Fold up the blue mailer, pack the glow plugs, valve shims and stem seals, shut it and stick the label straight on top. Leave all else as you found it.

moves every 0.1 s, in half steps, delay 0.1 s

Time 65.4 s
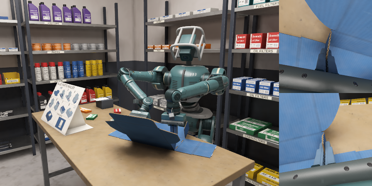C512 R493612532459550424412500548002e476548627 L545614505503600498410503544002e606553547

R508478514 L505502497
R518458529
R528440551504500498500e491454530 L500502500498502501500
R539432567509500495500e492440539
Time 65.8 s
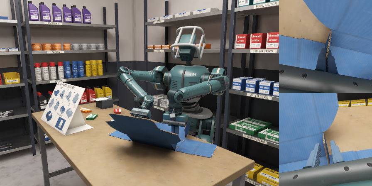C512 R496606537459549423412500548035e475543631 L546614505500600501412500548002e608553546

R545436582516500491500e493440545
R551450593521500488500e495444546
R556474597521500493500e499460532
R558498598517498498500e501474518
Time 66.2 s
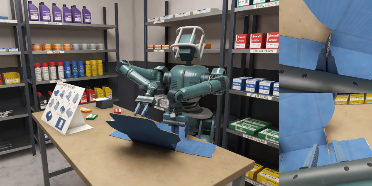C512 R505594555462560430412500548036e473532640 L546614505500600500412499548002e608553546

R552518586513496502500e503492501
R542528573507496505500e507498487
R531530552e508504482 L499502498
R521522534502498504500
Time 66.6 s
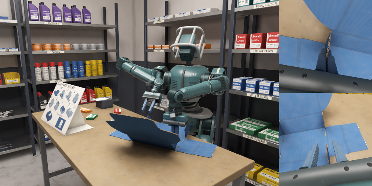C512 R515598572462564433411495545036e474531638 L546614505500600500412499548002e608553546

R510510518
R503504505
hold
hold
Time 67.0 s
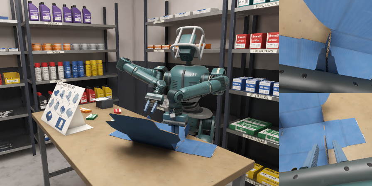C512 R517600575462564433411493545036e475531637 L546614505500600501412499548002e608553546

R500514500501502497500
R501530497498502496500
R501548497498502496500
R499558498497504495500e502538474
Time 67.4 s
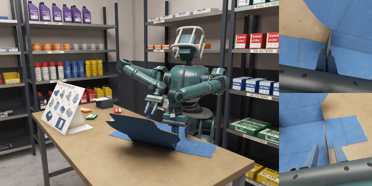C512 R517605575462564433411496546036e474536635 L546614505500600501412499548002e608553546

R499556498497504495500
R499548498498504496500
R500536500498502496500
R502524499
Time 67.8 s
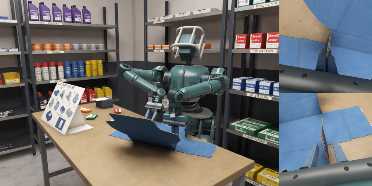C512 R517615574463564433412499548036e475543631 L546614505500600501412499548002e608553546

R500512500
R500504500500502500500
hold
R500500500500500500500
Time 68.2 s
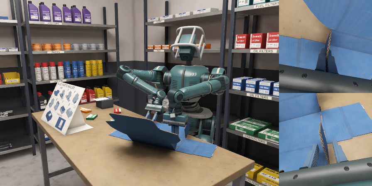C512 R517617574462564433413500549036e475545630 L546614505500600501412499548002e608553546

R499500498500500500464
hold
hold
hold
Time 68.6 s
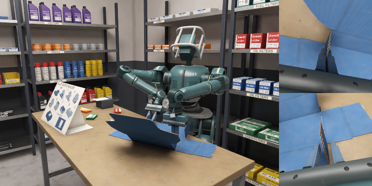C512 R517617574462564433413500549018e475545630 L546614505500600501412499548002e608553546

hold
hold
hold
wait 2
R498498496507500496500
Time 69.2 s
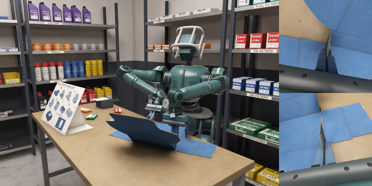C512 R517617574463564433413500549002e475545630 L546614505500600500412500548002e608553546

R496498493514500492500 L500502500
R493498492521500488500e495472521 L504502503494500501500
R492498489526500486500 L507504505489502504500e537480489
R492498489530502484500 L512506509486502508500
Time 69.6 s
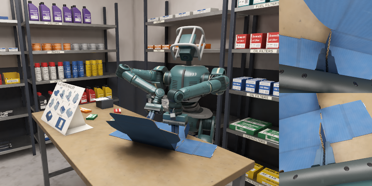C512 R516616573468574441412500548002e473539634 L546614505499600498412500548002e612551545

R492498489532502483500 L511506512482502510500
R493500488530502484500 L511508512481502508500
R493502488531502485500 L509510513481502508500
R492502489531502485500 L510512515481502508500
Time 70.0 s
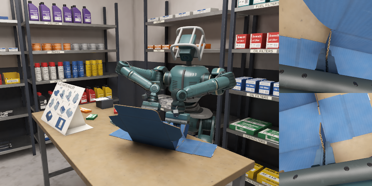C512 R515616571478589459413501548002e473537636 L548614508491598485412499548002e623546543

R491504487530502484500 L510514515481502508500
R491504487528502485500e509502484 L510516515483500507500
R492506486531500485500 L510520515483500507500
R493506488531500485500 L510522515485502506500
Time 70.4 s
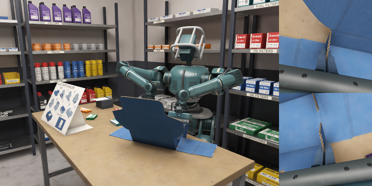C512 R513616568490597480413501549002e474538634 L549615510482594470412499548002e630543542

R493508488531502485500 L510524515484502504500
R493508488531502485500 L510526515484500504500
R493510488531500485500 L509528513485500506500
R495508491525500487500 L508528511489502504500
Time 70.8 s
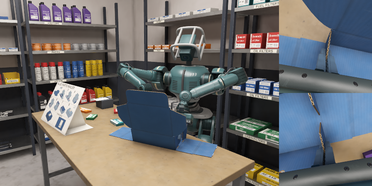C512 R512616565502600503413500549002e477543627 L550616513475587456412499548003e634542542

R496508493518500490500 L507526508492502502500
R498506496511500494500 L505522504492500502500
L503520501489500504500
L501516497489500504500e499506498
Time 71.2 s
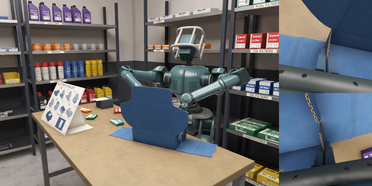C512 R511617564508599513413501549002e479545624 L551618514470580448412499548002e636544542

L500514496490500503500e497502499
L499510494494500501500
hold
L499510494
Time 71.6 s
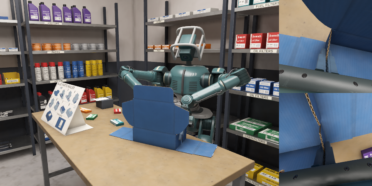C512 R512617564508599513413501549002e479545624 L551618514468577445413499549002e636543542

hold
R498504501503500501522
hold
R499502498500500500500
hold
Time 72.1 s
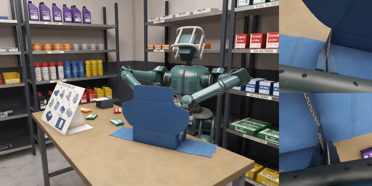C512 R511618564508599514413500549024e479545624 L551618514468577445413499549002e636543542

R499496498
R499474498
R499448498
R499430498
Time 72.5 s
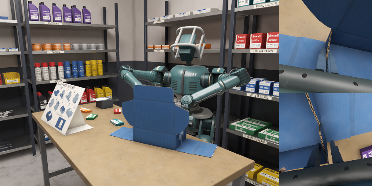C512 R511612564508599513413500549024e479543625 L551618514468577445413499549002e636543542

R499430498
R499456498
R500484500
hold
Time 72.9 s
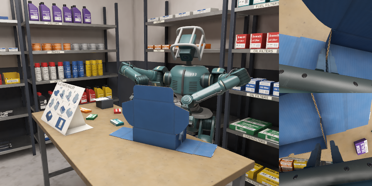C512 R511602564507599513413500549024e479538626 L551618514468577445413499549002e636543542

R499502498
R493502499497500499476
R465502503485502497500 L499510494496500502500
R434500509469504497500 L501510493497500504500
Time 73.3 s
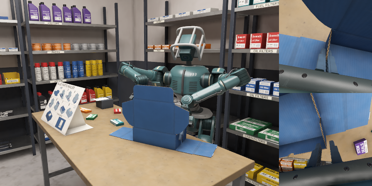C512 R509602565508599509413503549013e477539630 L551618514468577445413498549002e636543542

R407498514456506494500e434510613 L502510492500500509500
R392496516446508493500e434520638 L504510491502500512500
R384498518445508491500 L504510491503500514500
R384502518447508490500 L502512492503500514500
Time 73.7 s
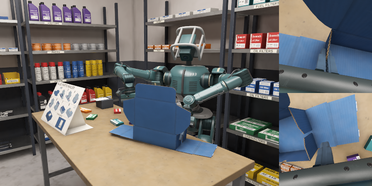C512 R487601568513595472416526548000e464543657 L552618514463577448413491549002e640544541

R390516515457508487500 L502512492501500511500
R390530512464508483500 L502512492500500509500
R392544511468508479500
R408552507472508479500
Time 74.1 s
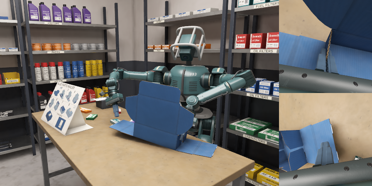C512 R464606571522581445424549542000e460555675 L552618514459576450414485549002e644546541

R458568494482506487500
R513576477493502495500
R544552469
R545518471500500500500e498496476
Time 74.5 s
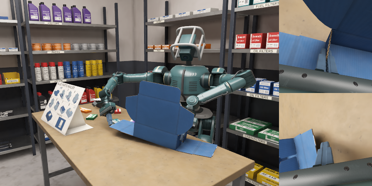C512 R462619567525574438428557540000e460561674 L552618514459576450414485549002e644545541

R534494479e500488487 L499512494496498500500
R524482485e501488493 L497512495494498497500
R523474488501500502500e502484495 L496512497492500493500
R526466486502498504500 L496510497492500493500
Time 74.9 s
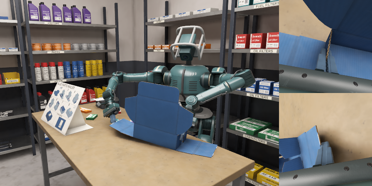C512 R467616565524574438428557540000e460558672 L552618514462577448413491549002e641545541

R530458484503498505500 L496510497492500493500
R531452481506500506500 L494510497491500491500
R539448476508500511500 L495510496492500493500
R541450475508500514500 L495510496493498495500
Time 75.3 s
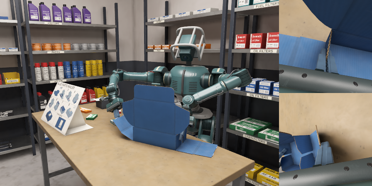C512 R474606561520578441425551542000e461553668 L552618514467577445413498549002e637544542

R529468482506500511500
R510490492
hold
hold
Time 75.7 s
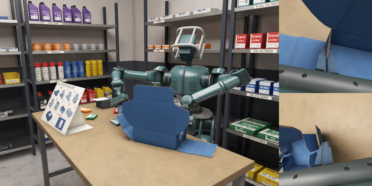C512 R478602559517580443423547543000e461549665 L551618514469577444412499548002e636544542

hold
R500496491504500507540
R505490484508500514540
R515482478510500518540
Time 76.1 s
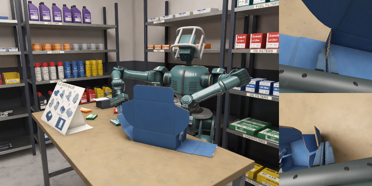C512 R478601558513582445420542544012e462547663 L551618514469577444412499548002e636544542

R527480478511500519540 L498510496496502500500
R538482474512500521539
R546484472512500521500
R550492470513500520500e531456435
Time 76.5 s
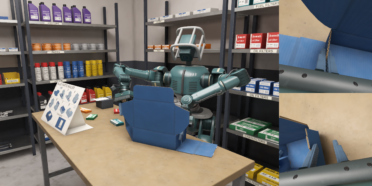C512 R485595554500587451415527546048e465540653 L551618514469577444412499548002e636544542

R551496468513500520500
R558498464508500514500
R564508463504500507500
R557524467502500504500
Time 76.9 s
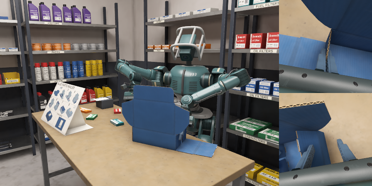C512 R497596547491590457413514548059e473534639 L551618514469577444412499548002e636544542

R550538470
R539548476
R528552485
R516548491503498505500
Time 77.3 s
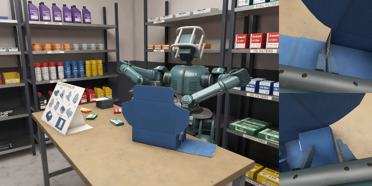C512 R505604542490590457413514548059e477537630 L551618514469577444412499548002e636544542

R507546496507498512500
R501544497509500516500
R497544499509500516500e524502469
R494538501506500511500
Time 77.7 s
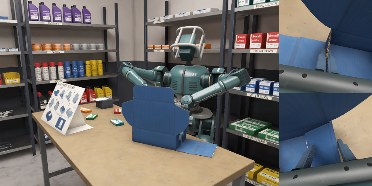C512 R506613542481591462412502548059e481538624 L551618514469577444412499548002e636544542

R493530504
R493520504
hold
R497504499
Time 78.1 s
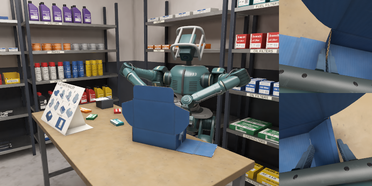C512 R506617542480590462412500548060e481540623 L551618514469577444412499548002e636544542

hold
R498504501501500502460
R501506506501500502460
R502508512502500499460
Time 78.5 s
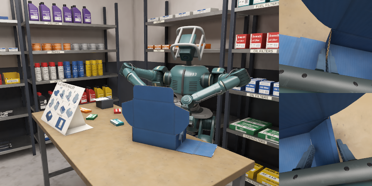C512 R506618543479590462412500548049e481540623 L551618514468577444413499549002e636544542

R502510512502500499490
R502514508500500500490
R500516504500500500490
R491514505502500499490
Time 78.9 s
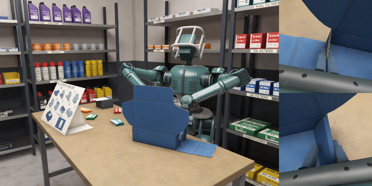C512 R504619545479590462413500548031e480540625 L551618514468577445413499549002e636544542

R495512503502498499490
R495510503502500499490
R492506502500500500490
R492506502501500502490
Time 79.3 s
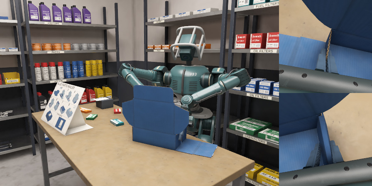C512 R504620546481591462412502548025e479541626 L551618514468577445413499549002e636544542

R494506501502500504490
R494506501502500504490
hold
hold
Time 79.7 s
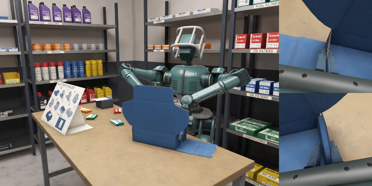C512 R504620546482591462412503548023e478541627 L551618514468577444413499549002e636544542

hold
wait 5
R494502501
R494498501
R494496501
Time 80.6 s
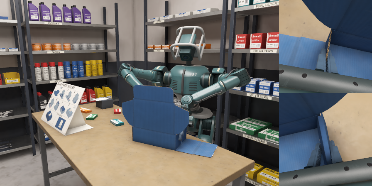C512 R503620546482591462412503548022e478541627 L551618514468577445413499549002e636544542

R494492501503500505490
hold
R497494499
R499498498502500504491
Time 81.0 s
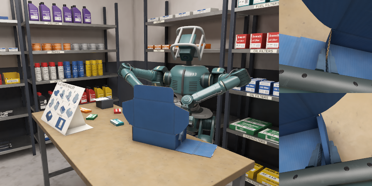C512 R503619546481591463412501548018e478540627 L551618514467577445413498549002e637544542

R499498498501500502491
R499498498501498502492
R499500498499498503492
R501500497499500503493
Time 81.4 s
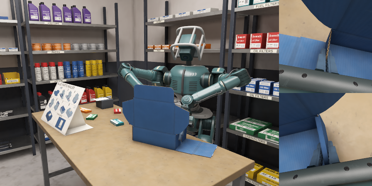C512 R502619546481591463412501548013e478540627 L551618514468577445413498549002e637544542

R504500498501500502494
R505498497501500502495
R505500497500498500495
R505500497500498500495
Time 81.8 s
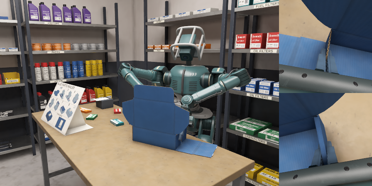C512 R502619547479591463412500548009e478540627 L551618514468577445413498549002e637544542

hold
hold
R504514498499500498507
R500526500
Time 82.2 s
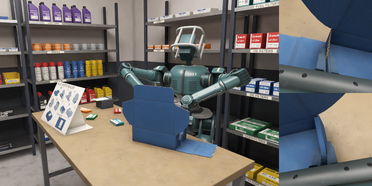C512 R502620546480591463412500548009e478540627 L551618514468577444413499548002e636544542

R498532501
R498536501
R497538499
R496538497
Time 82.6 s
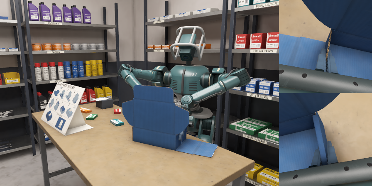C512 R502622546480591463412500548010e478542626 L551618514468577444412499548002e636544542

R495544496
R494548494
R493546492
hold
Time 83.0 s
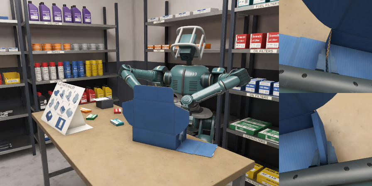C512 R502623547481592465412500548010e478543625 L551618514468577444412499548002e636544542

hold
R494538494 L498510496497502499522
R495530496496500502500 L498506496
R497522495e504500495 L500480496496500500500
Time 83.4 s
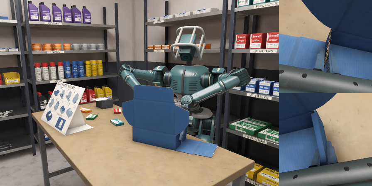C512 R502623547481592465412500548009e478543625 L551618514468577445413499549016e636544542

R498516496498500501500e504496498 L500448496
R501508497e500500500 L497422495
R502502499 L498422496
R502500499 L499450498
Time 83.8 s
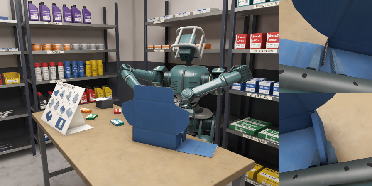C512 R502623547481592466412500548009e479542626 L551605514468576443413500549024e639537543

R502502499498500501500
L499500498
hold
hold
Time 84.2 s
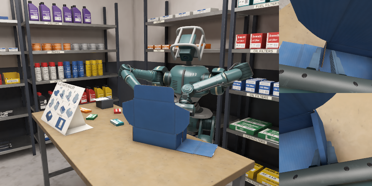C512 R503623547482592466412500548009e478542626 L551602514468576443413500549024e640536544

hold
R500502500497500499500 L528500485515502503476e536498503
R500502500495500496500 L558500468531504506500
R498502501493500492500 L582498455542504509500
R497502499492500490500 L592498452547504511500
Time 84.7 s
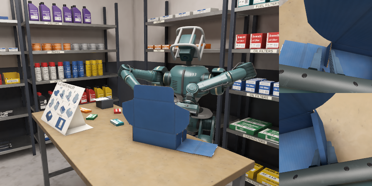C512 R503623547483592465412503548009e477543627 L559602510465582455414491550011e652538545

R497502499492502489500 L596498450550506512500
R497502499492500489500 L597500452544506514500
R497502499492500490500 L595514457533504523500
R497502499494500494500 L593530461519500531500
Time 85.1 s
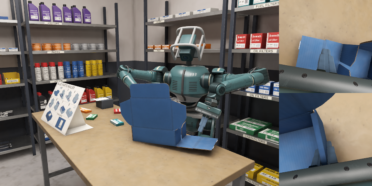C512 R502623547491592461413512548009e474545631 L579601498455588484417466545000e669547548

L592546463509496534500
L579554470505494534500
R499502498496500500500 L532568492502496524500
L482574512501498511500e497524499
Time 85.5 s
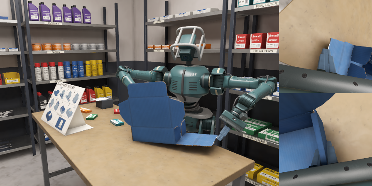C512 R502623547493591460413514547009e474545631 L597611491436576488427445540000e682558553

R499502498497502499500 L453552526e483508489
L453518526e480494488
R499502498499500503500 L465492519
R501502497500500504500 L477480512
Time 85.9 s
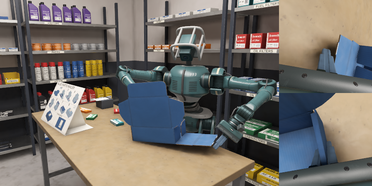C512 R502623547493591460413514548009e474545631 L589620496434574488428443539000e678558551

R501502497502500508500 L482472510499500498500
R501502497502500512500 L481464511498500496500
R501502497503500514500 L474456512496500493500
R503502496505500513500 L469454515495500491500
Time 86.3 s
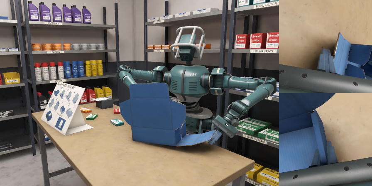C512 R502623547487592463413508548009e476544628 L585613498436575487427444540000e677555551

R501502497504500511500 L462448518493500488500
R502502499502500508500 L461448521492500486500
L473464513
L489488506498498496500
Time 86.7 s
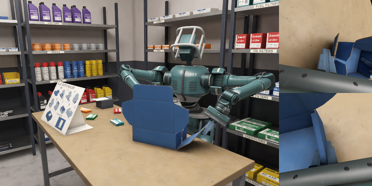C512 R503623547482592466413501548009e478543626 L577603503442580484423453543000e673548549

hold
hold
R499502498499500503500 L494496497496504493540
L486490496492506486540
